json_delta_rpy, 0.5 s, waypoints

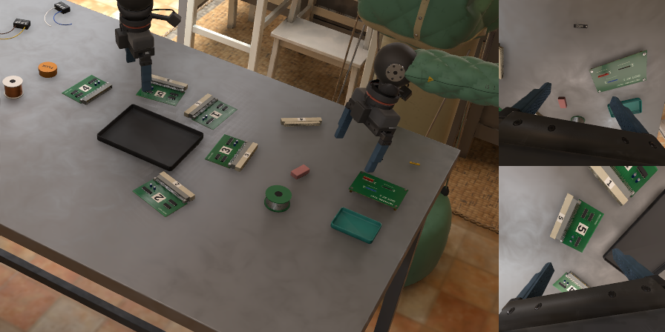R 790 -375 69, -4 3 -100, 56 83 0, 110. L 719 149 71, 23 -12 -97, 50 86 1, 110. Camera 2033 611 1153, -67 -36 -65, -54 83 10

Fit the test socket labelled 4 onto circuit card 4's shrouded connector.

{"right": {"position": {"x": 40.3, "y": -97.8, "z": -1.7}, "rotation": {"roll": -0.9, "pitch": -0.8, "yaw": -42.7}}, "left": {"position": {"x": -59.2, "y": -101.0, "z": -0.2}, "rotation": {"roll": -2.1, "pitch": -3.4, "yaw": 42.8}}}
